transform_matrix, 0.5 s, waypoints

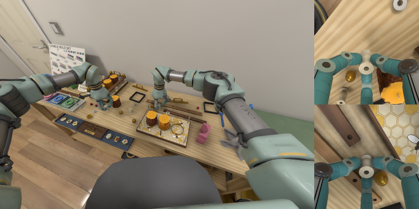R 606 -49 35, 0 0 -100, -2 100 0, 22, tips 0 -20 147, 16 9 147, -16 9 147. L 588 289 65, 0 0 -100, 61 80 0, 16, tips 0 15 146, 15 -8 146, -14 -8 146. Base. Head -4 45. Camera 109 -4 549, 70 -5 -71, -6 -100 0
right matrix: -1.000 -0.023 0.001 0.606 -0.023 1.000 0.000 -0.049 -0.001 0.000 -1.000 0.035; gripper: 0.022; thumb: 0.000 -0.020 0.147; index: 0.016 0.009 0.147; middle: -0.016 0.009 0.147
left matrix: -0.796 0.605 0.001 0.588 0.605 0.796 0.003 0.289 0.001 0.003 -1.000 0.065; gripper: 0.016; thumb: 0.000 0.015 0.146; index: 0.015 -0.008 0.146; middle: -0.014 -0.008 0.146
base: 0.000 0.000 0.000
head: -0.065 0.786

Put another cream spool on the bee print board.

right matrix: -1.000 -0.023 0.001 0.606 -0.023 1.000 -0.001 -0.049 -0.001 -0.001 -1.000 0.036; gripper: 0.001; thumb: 0.000 -0.007 0.143; index: 0.001 0.001 0.140; middle: -0.001 0.001 0.140
left matrix: -0.801 0.598 -0.002 0.588 0.598 0.801 0.000 0.289 0.002 -0.001 -1.000 0.065; gripper: 0.001; thumb: 0.000 0.002 0.140; index: 0.000 0.002 0.137; middle: 0.000 0.002 0.138
